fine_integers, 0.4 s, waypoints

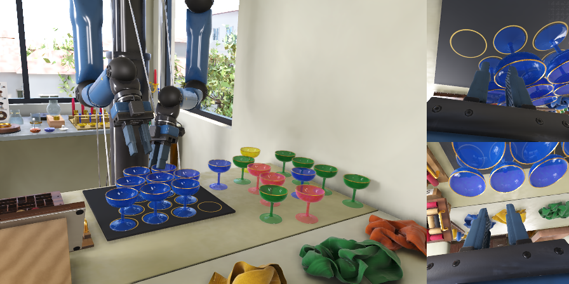R 511 -216 842, 55 0 -84, 0 100 0, 28. L 367 -101 744, 27 -33 -90, 95 25 19, 28. Base. Camera 1281 -541 1070, -79 56 -24, 57 82 4
51059,-21550,84240,50,25640,4,2786,36730,-10088,74369,17001,21078,-1302,2798,0,0,0

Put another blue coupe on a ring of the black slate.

51054,-21546,84245,49,25640,3,2786,36997,-9560,78022,16670,21254,-1311,2798,-11,-10,0
